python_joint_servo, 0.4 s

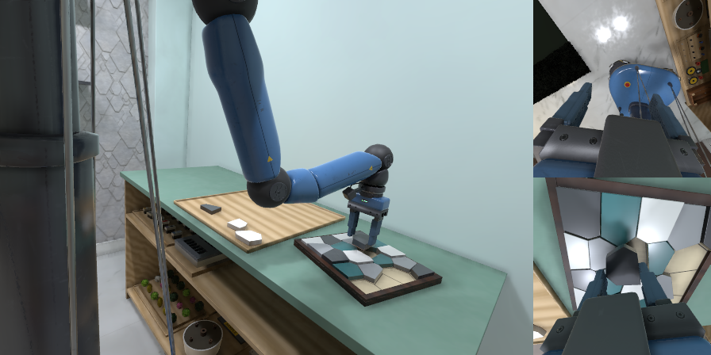R joints 68 14 95 0 -109 -18, 241 -623 826, 0 0 -100, -77 -64 0, 53. L joints 2 -17 127 0 -111 -2, 320 224 818, 0 0 -100, 0 -100 0, 94. Torso joints 657. Base. Camera -457 -277 1133, 97 -8 -23, -6 -99 11
right.servo_j([1.192, 0.251, 1.659, 0.000, -1.910, -0.312])
right.gripper.move(0.053)
left.servo_j([0.039, -0.292, 2.224, 0.000, -1.932, -0.039])
left.gripper.move(0.094)
torso.move(0.657)
base.move(0.000, 0.000, 0.000)

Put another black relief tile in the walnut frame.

right.servo_j([1.186, 0.248, 1.667, -0.003, -1.913, -0.307])
right.gripper.move(0.043)
left.servo_j([0.048, -0.287, 2.216, 0.002, -1.932, -0.047])
base.move(-0.016, -0.015, 0.000)
